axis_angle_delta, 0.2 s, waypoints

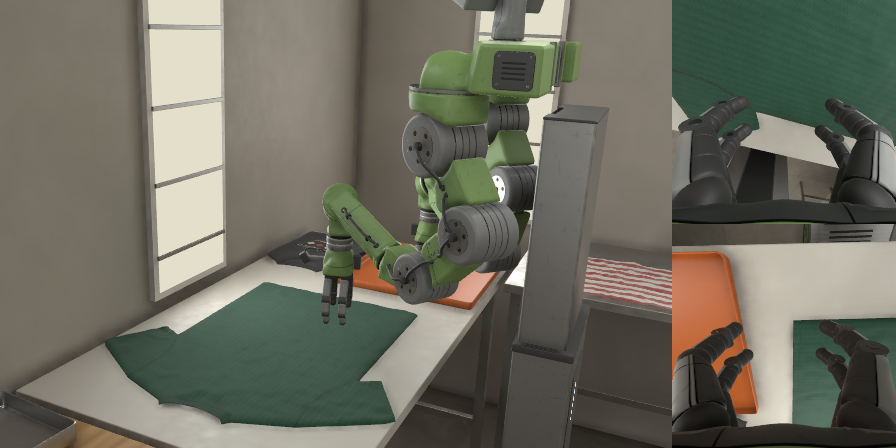R 261 -367 125, -1 0 -100, 0 100 0, 85, tips 18 -54 147, 18 47 147, -18 47 147, -18 -47 147. L 354 21 142, 0 -1 -100, 29 -96 1, 85, tips 18 54 147, 18 -47 147, -18 -47 147, -18 47 147. Base. Camera -254 1373 779, 40 -87 -28, -90 -42 3

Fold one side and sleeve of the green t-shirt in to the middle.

right position: 0.1 0.6 -0.6; rotation: 0.15 0.99 0.00 0.4; gripper: 6.8; thumb: 0.0 0.9 0.0; index: 0.0 -1.1 0.0; middle: 0.0 -1.1 0.0; ring: 0.0 1.1 0.0
left position: -1.4 2.1 -0.2; rotation: 0.06 0.02 1.00 6.6; gripper: 6.8; thumb: 0.0 -0.8 0.0; index: 0.0 1.2 0.0; middle: 0.0 1.2 0.0; ring: 0.0 -1.2 0.0
base: 0.0 0.0 0.0
